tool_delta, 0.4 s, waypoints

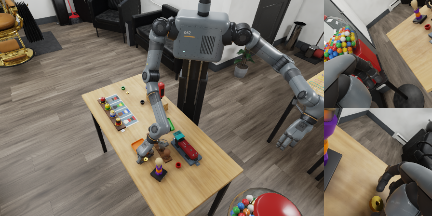R -84 1061 659, 1 100 0, -83 1 -56, 22, tips 17 20 108, 26 73 109, 6 44 75, -13 40 67. L 599 780 585, 0 100 0, 77 0 63, 58, tips 17 -10 124, 27 -84 125, 6 -85 125, -13 -40 66. Base. Camera 1064, 1 69 72, 100 -1 0

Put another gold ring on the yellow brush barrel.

R499500507500500500501t500500500i500500500m500500500r500500500 L500501500500500501501t500500500i500500500m500499500r500500499 B500500500
